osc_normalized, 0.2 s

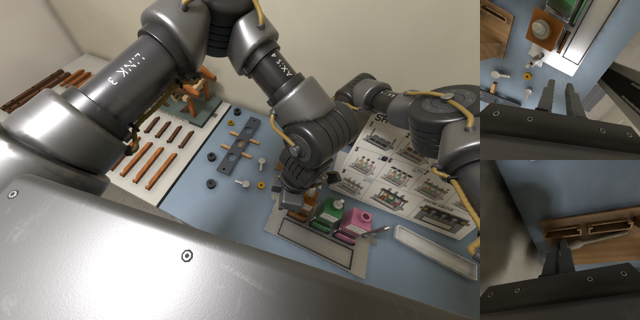R 684 -122 42, 11 19 -98, -99 12 -9, 5. L 330 -41 164, 0 0 -100, -100 -10 0, 21. Base. Camera 116 20 677, 50 15 -85, 29 -96 0

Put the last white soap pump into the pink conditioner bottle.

[0.000, 0.000, 0.000, 0.000, 0.000, 0.000, 1.00, 0.000, 0.000, 0.000, 0.000, 0.000, 0.000, 0.63, 0.000, 0.000, 0.000]
